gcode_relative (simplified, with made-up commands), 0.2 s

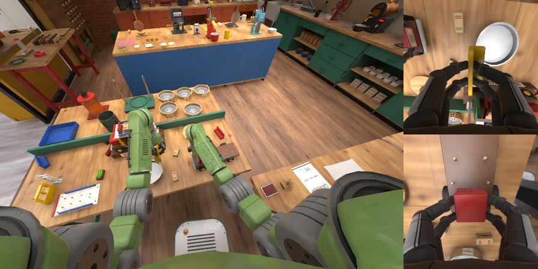R 495 -21 80, 1 -3 -100, -97 -24 0, 52, tips 18 -34 146, 18 34 146, -18 34 146, -18 -34 146. L 500 199 185, 1 -1 -100, -23 97 -1, 2, tips 18 9 145, 18 -9 146, -18 -9 146, -18 9 146. Base. Camera 107 -6 830, 60 -6 -80, -9 -100 0

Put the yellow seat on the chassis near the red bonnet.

T1 G91 G1 X0.0 Y0.0 Z0.0 A0.0 B0.0 C0.0 S51.7
T1 M100 (thumb) 0.0 -17.3 4.1
T1 M100 (index) 0.0 25.2 7.1
T1 M100 (middle) 0.0 24.7 7.6
T1 M100 (ring) 0.0 -23.8 7.1
T2 G91 G1 X0.0 Y0.0 Z0.0 A0.0 B0.0 C0.0 S0.0
